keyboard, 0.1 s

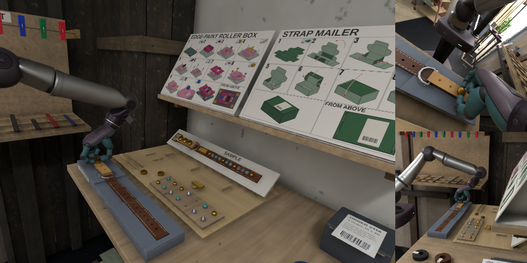R -318 368 719, 0 100 0, -77 0 -63, 9, tips 17 29 106, 18 63 107, 7 43 73, -10 40 66, -22 39 59. Base. Camera 402, 2 30 95, 100 -8 0

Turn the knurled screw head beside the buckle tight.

> d1 f1 e11 x9 index 0 -1 -1
